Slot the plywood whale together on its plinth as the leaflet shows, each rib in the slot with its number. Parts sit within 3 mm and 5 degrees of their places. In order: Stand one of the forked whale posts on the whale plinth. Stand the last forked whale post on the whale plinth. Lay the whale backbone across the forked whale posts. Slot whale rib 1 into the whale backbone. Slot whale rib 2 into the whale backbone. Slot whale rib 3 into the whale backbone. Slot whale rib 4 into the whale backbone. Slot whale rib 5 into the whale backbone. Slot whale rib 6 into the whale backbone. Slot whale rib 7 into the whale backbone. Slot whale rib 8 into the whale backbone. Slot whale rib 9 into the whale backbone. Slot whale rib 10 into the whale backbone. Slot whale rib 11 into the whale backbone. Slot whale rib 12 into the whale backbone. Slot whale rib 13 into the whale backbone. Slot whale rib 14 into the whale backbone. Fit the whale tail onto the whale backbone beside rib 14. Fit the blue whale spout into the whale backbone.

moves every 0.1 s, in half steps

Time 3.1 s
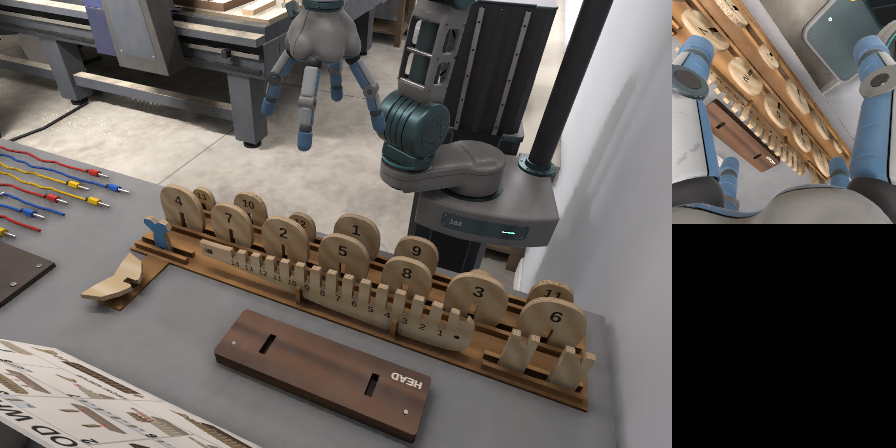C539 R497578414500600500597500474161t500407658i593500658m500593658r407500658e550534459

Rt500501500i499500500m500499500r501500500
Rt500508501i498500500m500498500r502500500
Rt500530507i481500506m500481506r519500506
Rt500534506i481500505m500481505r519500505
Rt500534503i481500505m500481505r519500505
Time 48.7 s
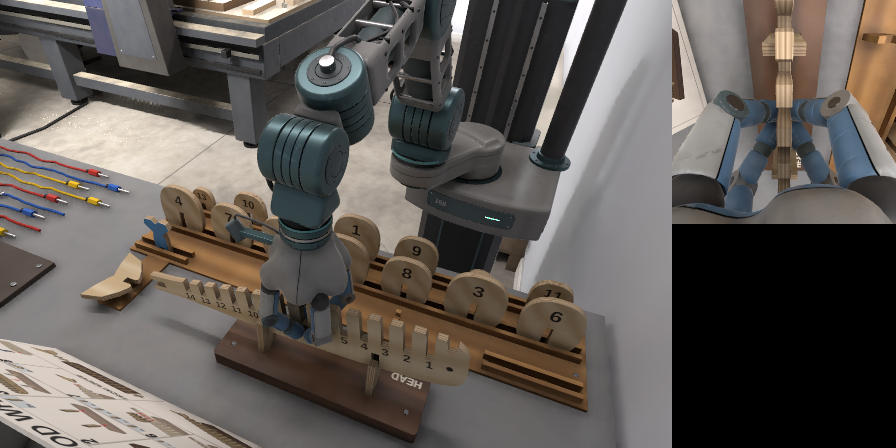C539 R494622343500600498593501537012t500485656i516500657m500516655r486500655e526532403

hold
hold
R503520498
R502508499501500502500
R502502499
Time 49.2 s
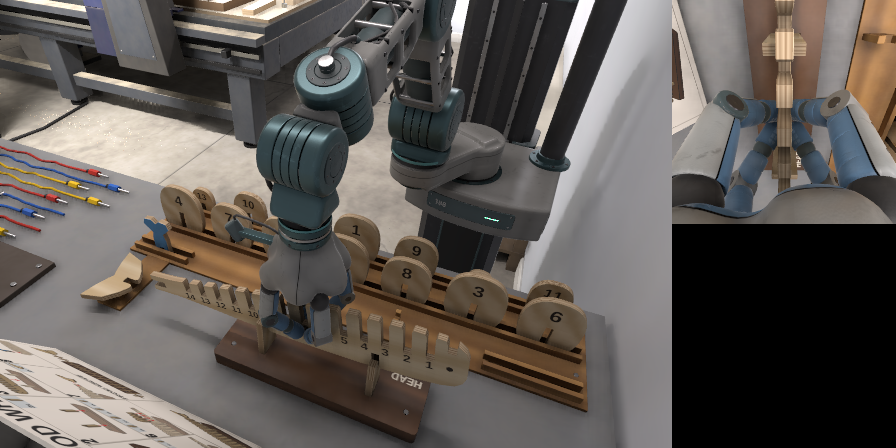C539 R494621343500600499593500537012t500485656i516500657m500516655r485500655e527532403

R502498499
R502496499502500503500
R502494499
R502496499501500504500
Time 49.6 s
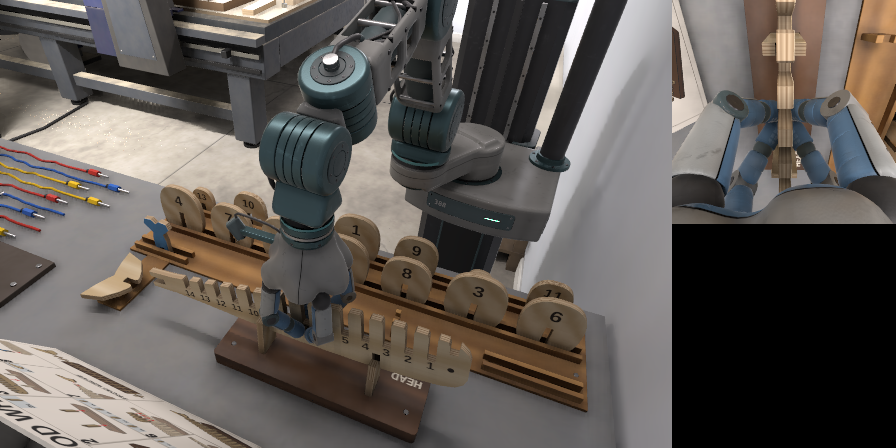C539 R495621343500600499593501538012t500485656i516500657m500516656r485500655e527532403

R500498500501500504500
R502498499501500504500
R502496499502500503500
R502496499502500503500
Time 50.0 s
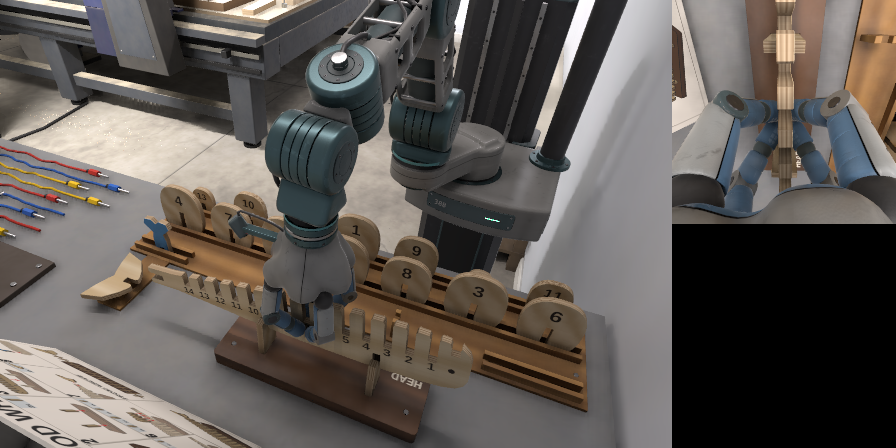C539 R495620343497600500593502538012t500485656i516500657m500516656r485500655e528532403

R502498499501500504500
R500496500501500504500
R500494500
R500496500502502503500
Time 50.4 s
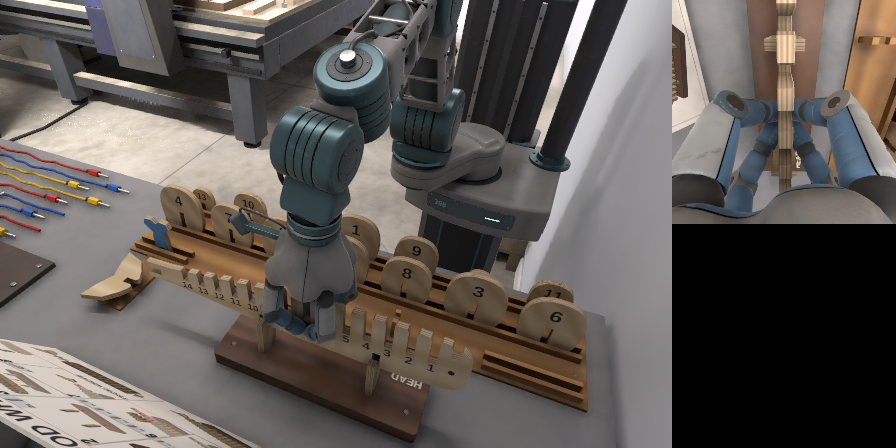C539 R495619343496600500592504538012t500485656i516500657m500516656r485500655e529531403

R502496499
R502494499502500503500
R500494500
R502494499499500503500
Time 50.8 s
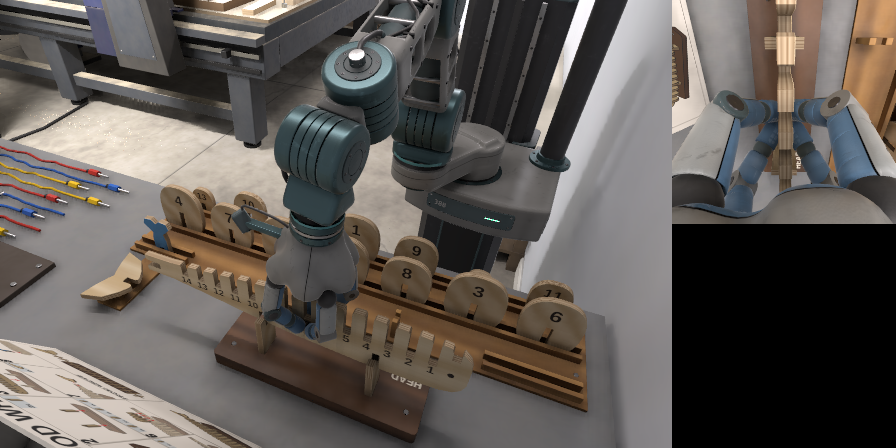C539 R495618343494600502593505538012t500485656i516500657m500516656r485500655e530531402

R502494499501500504500
R500494500
R502496499
hold
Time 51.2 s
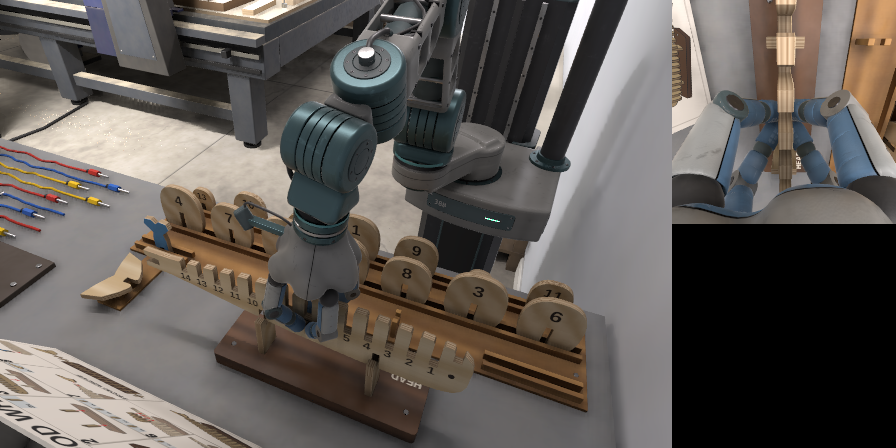C539 R495617342492600502592507538012t500485656i516500657m500516656r485500655e531531402

R501498502
hold
hold
hold
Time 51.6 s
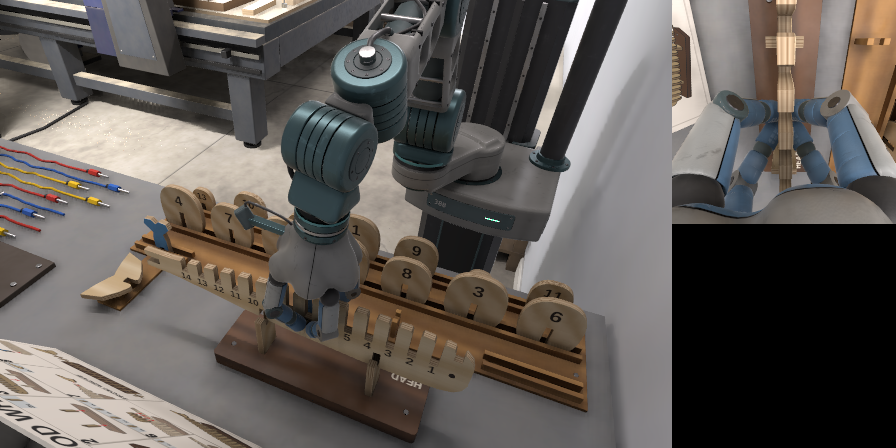C539 R495617342492600502592507538012t500485656i516500657m500516656r485500655e531531402

R497500499502500499500
hold
hold
hold
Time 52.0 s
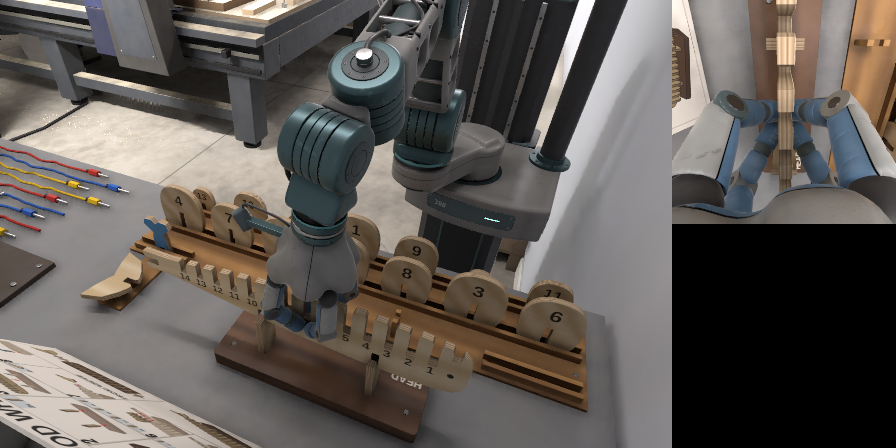C539 R495618342492600503592506538012t500485656i516500657m500516656r485500655e531531402

hold
R500498500501500497500
R500500500
R498502501
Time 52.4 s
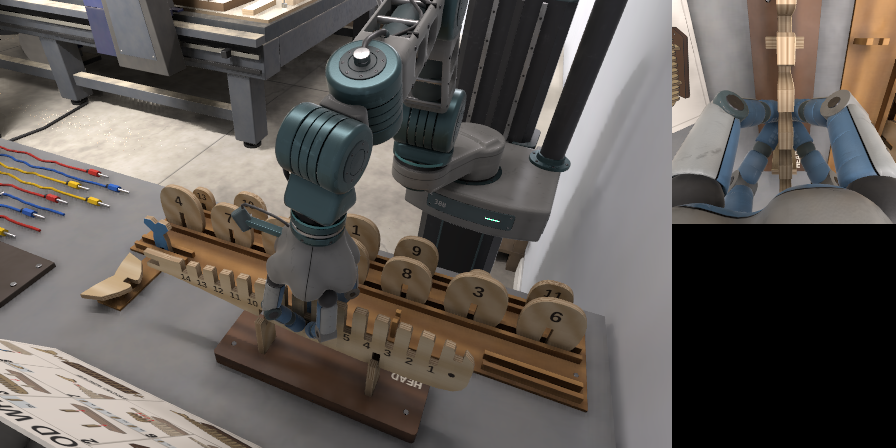C539 R495618342493600503592505538012t500485656i516500657m500516656r485500655e531532402

R498504501
R498506501
R500508500501500497500
R500510500
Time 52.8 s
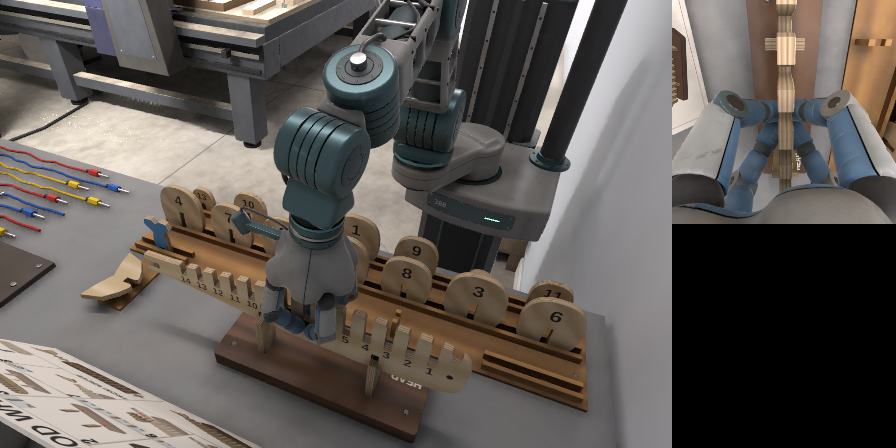C539 R495619342494600503593504538012t500485656i516500657m500516656r485500655e530532401

R498508501499500498500i460500469m500462470r537500471
R498504501
hold
hold
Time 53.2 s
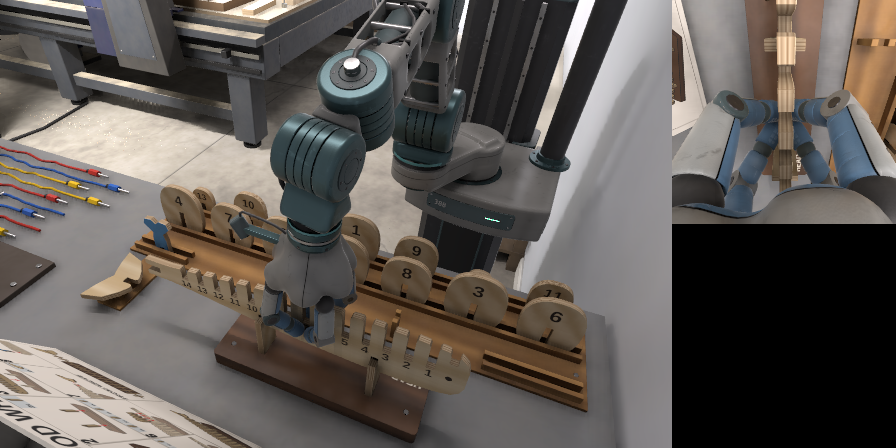C539 R494620342495600503593504538012t500485656i516500657m500516656r485500655e529532401

R502504499
R500508500499500498500
R500510500
R498510501
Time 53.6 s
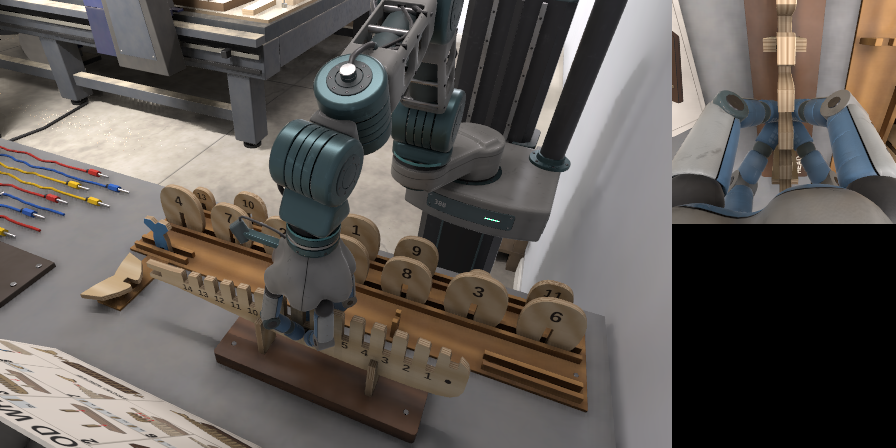C539 R494622342495600503593503538012t500485656i516500657m500516656r485500655e529533401

R501512502499500498500
R501512502
R500514500
R500514500
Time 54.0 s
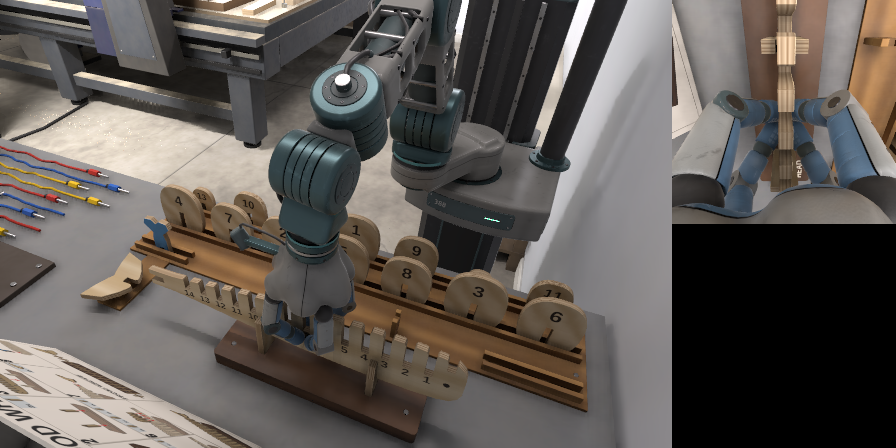C539 R495625342496600502593503538012t500485656i516500657m500516656r485500655e528533401

R500510500
hold
hold
Rt500495498i500500497m500502497r497500498
Rt500481503i508500499m500507499r493500499
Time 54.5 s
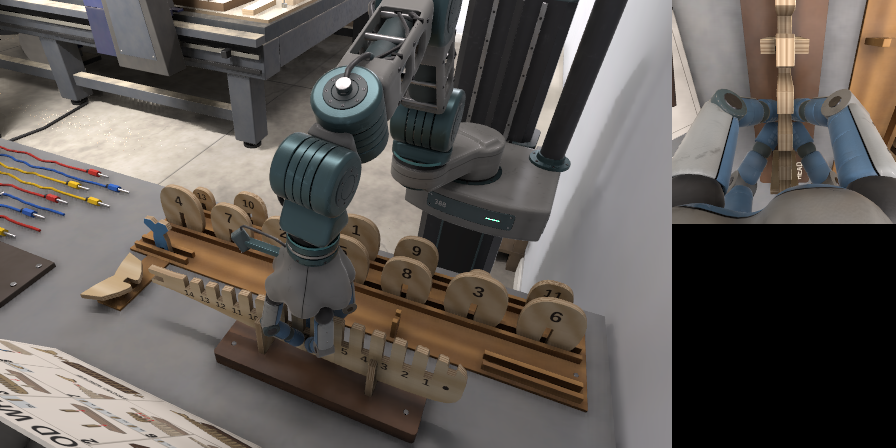C539 R495626343496600502593503538016t500483655i517500656m500518655r483500655e528533400

Rt500468508i518500505m500507499r493500499
Rt500468507i518500506m500507499r493500499
Rt500467503i518500505m500507499r493500499
R500500500t500466498i518500503m500511502r490500501
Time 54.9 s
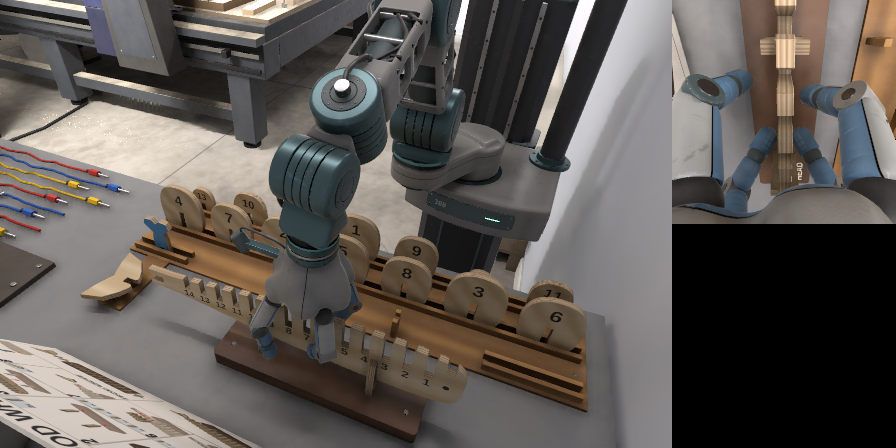C539 R495626343496600502593503538068t500440663i538500661m500526654r475500653e528533400

Rt500466495i516500502m500508503r486500503
Rt500467491i515500500r488500503
Rt500468487i513500499m500501502
Rt500470484i513500499
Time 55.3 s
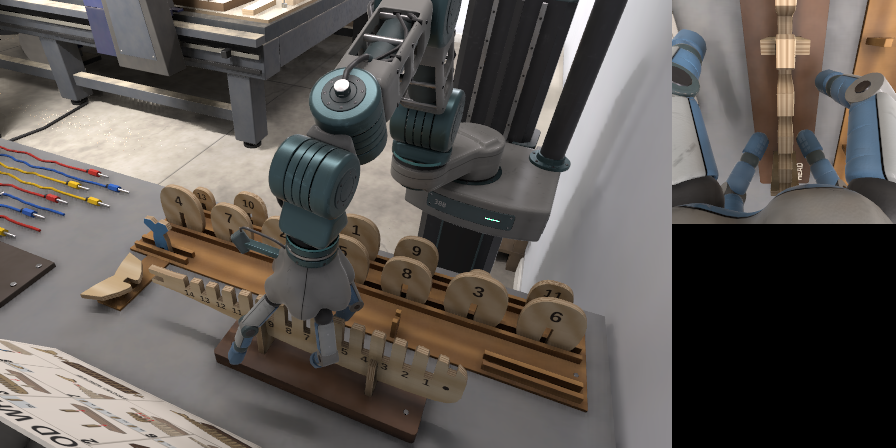C539 R495626342496600502593503538118t500396651i556500662m500533657r462500657e528533400

Rt500474482i514500498r499500501
Rt500483487i513500498
Ri513500497
R500488500i513500497
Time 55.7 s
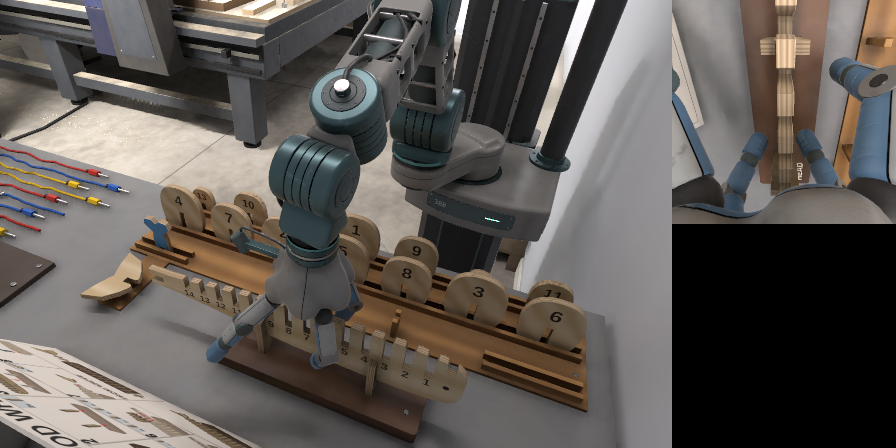C539 R495626343496600502593503538139t500375636i572500660m500533658r461500657e528533400

R500464500
R501434502502504499500
R502406506500508500500i502500499
R506410520500522500500
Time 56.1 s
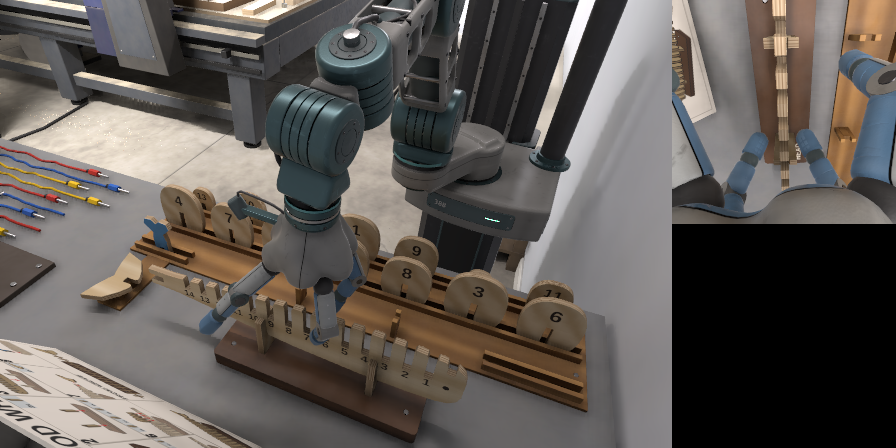C539 R495611343496600502594503533139t500374636i579500658m500532658r461500657e530531403

R510440544499544498500
R512474559497562499500
R513496563497568499500
R513506563499568498500
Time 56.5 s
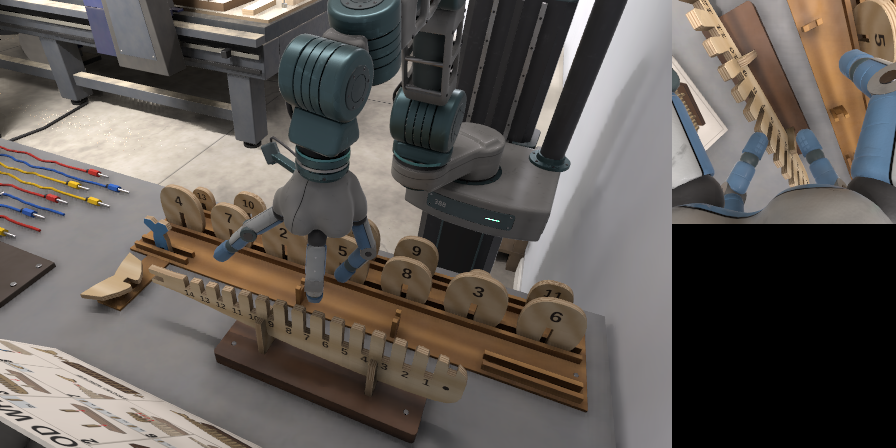C539 R498606355497600501599503490139t500374636i579500657m500532658r461500657e534525414

R514510562499568498500
R513510563500568500500
R516510564500568500500
R514510562499568498500
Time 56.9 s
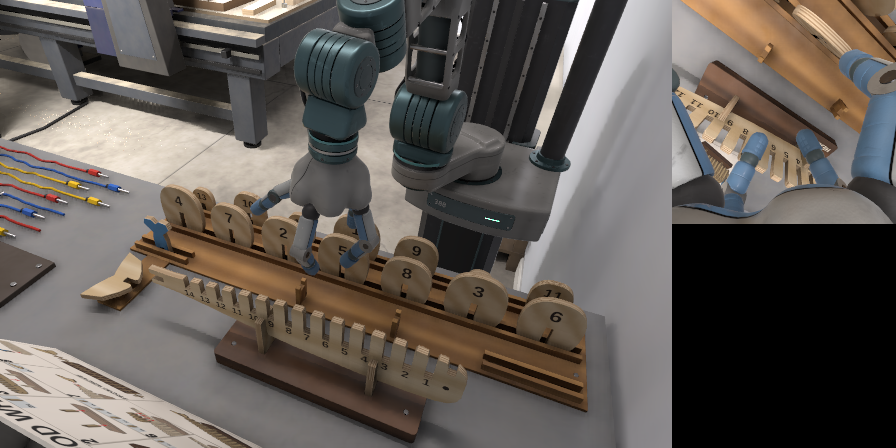C539 R501608368498600501582503443139t500374636i579500657m500532658r461500657e539522424

R513510563499568498500
R513508563499568498500e522496548
R514508562500568500500e525498548
R514508562500568500500
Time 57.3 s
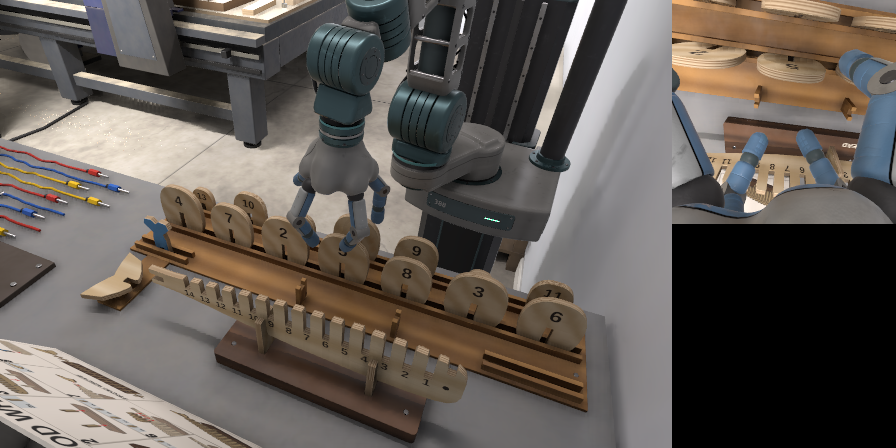C539 R504610382498600501545501411139t500374636i579500657m500532658r461500657e545521435

R514510562499568498500
R514510562499568498500
R513510563501568497500
R513508561501564497500
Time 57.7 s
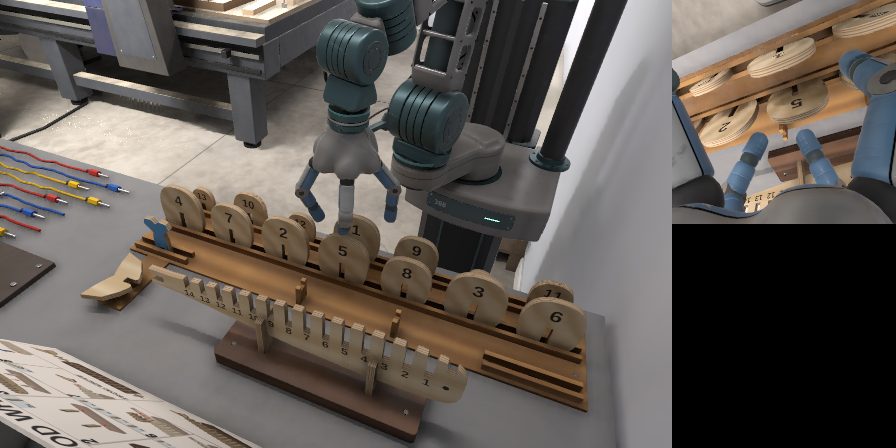C539 R507612395499600500496500400139t500374636i579500657m500532658r461500657e552522444

R513508556501560497500
R512506547500552500500
R509506535500538500500
R504504521502522499500
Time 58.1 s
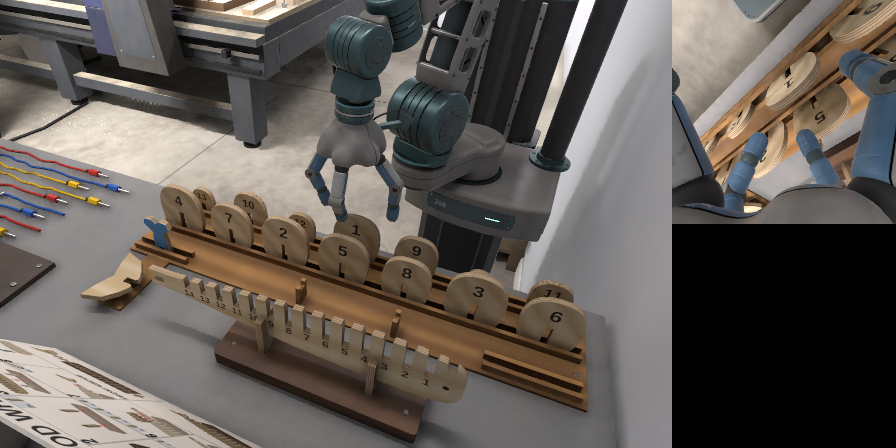C539 R509613403499600499465499406139t500374636i579500657m500532658r461500657e560524449

R501502509502510499500
R499500503
hold
hold
Rm500492501
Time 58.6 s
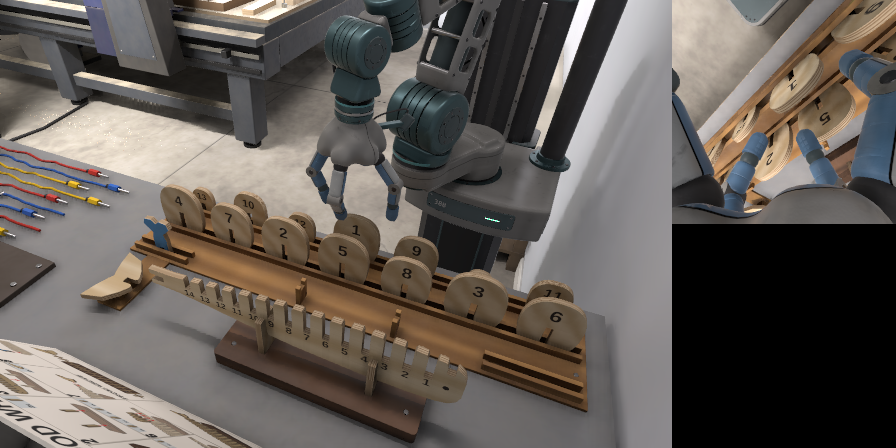C539 R509614404500600500461500408139t500374636i579500657m500532658r461500657e561525449

Rm500489499
Rm500483493
Rm500483493
Rm500484492
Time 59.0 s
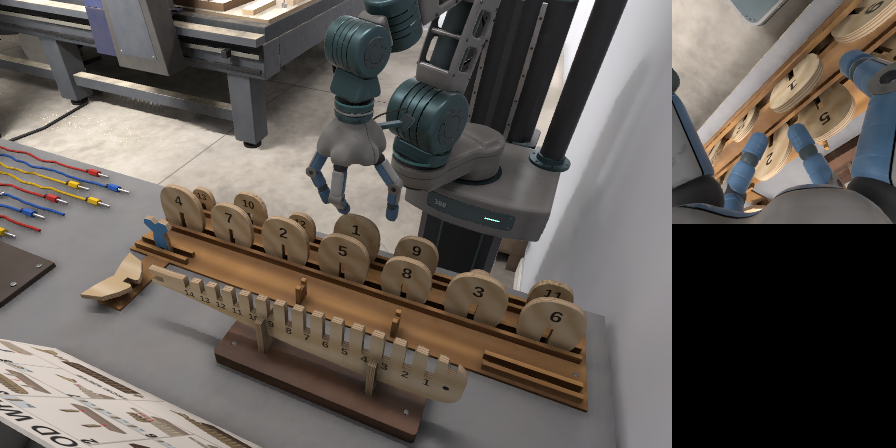C539 R509614404500600500461500408123t500374636i579500657m500516653r461500657e561525449

Rm500485491
Rm500485490
Rm500486489
Rm500487489
